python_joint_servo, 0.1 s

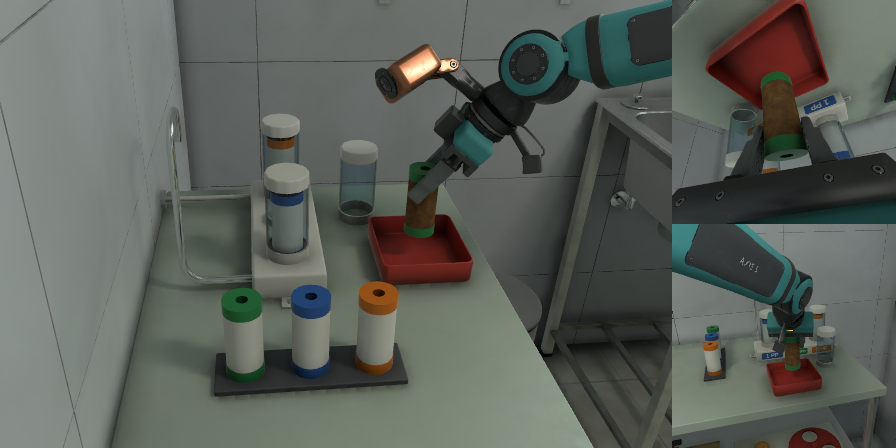R joints -15 -7 120 21 33 -33, 654 199 122, 50 33 -80, -55 83 0, 43. Camera 157 878 536, 60 -62 -50, -71 -71 3
arm.servo_j([-0.255, -0.121, 2.093, 0.360, 0.580, -0.577])
arm.gripper.move(0.043)

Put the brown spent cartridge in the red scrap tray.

arm.servo_j([-0.254, -0.108, 2.123, 0.386, 0.541, -0.607])
arm.gripper.move(0.033)
